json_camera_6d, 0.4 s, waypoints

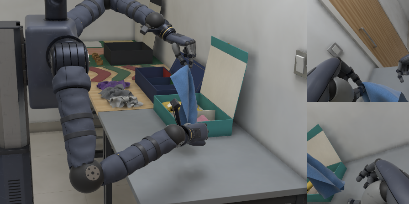R 133 98 1659, -16 8 98, 98 -7 16, 25, tips 15 19 124, 15 75 125, 6 44 74, -10 40 66, -21 39 60. L 129 -135 1737, 28 96 8, -75 17 64, 0, tips 16 -41 123, 17 -56 124, 6 -45 63, -10 -43 56, -22 -42 51. Base. Camera 1556, 2 -95 -31
{"right": {"position": [0.133, 0.098, 1.659], "rotation": [-0.078, -0.995, 0.063, 0.984, -0.067, 0.164], "gripper": 0.025, "thumb": [0.015, 0.019, 0.124], "index": [0.015, 0.075, 0.125], "middle": [0.006, 0.044, 0.074], "ring": [-0.010, 0.040, 0.066], "little": [-0.021, 0.039, 0.060]}, "left": {"position": [0.129, -0.135, 1.737], "rotation": [-0.603, 0.236, -0.762, -0.748, 0.165, 0.643], "gripper": 0.000, "thumb": [0.016, -0.041, 0.123], "index": [0.017, -0.056, 0.124], "middle": [0.006, -0.045, 0.063], "ring": [-0.010, -0.043, 0.056], "little": [-0.022, -0.042, 0.051]}, "base": [0.000, 0.000, 0.000]}

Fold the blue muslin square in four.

{"right": {"position": [0.133, 0.098, 1.659], "rotation": [-0.078, -0.995, 0.063, 0.984, -0.067, 0.164], "gripper": 0.025, "thumb": [0.015, 0.019, 0.124], "index": [0.015, 0.075, 0.125], "middle": [0.006, 0.044, 0.074], "ring": [-0.010, 0.040, 0.065], "little": [-0.021, 0.039, 0.060]}, "left": {"position": [0.129, -0.135, 1.737], "rotation": [-0.603, 0.236, -0.762, -0.748, 0.165, 0.643], "gripper": 0.000, "thumb": [0.016, -0.050, 0.119], "index": [0.018, -0.046, 0.121], "middle": [0.006, -0.045, 0.063], "ring": [-0.010, -0.044, 0.055], "little": [-0.022, -0.042, 0.052]}, "base": [0.000, 0.000, 0.000]}
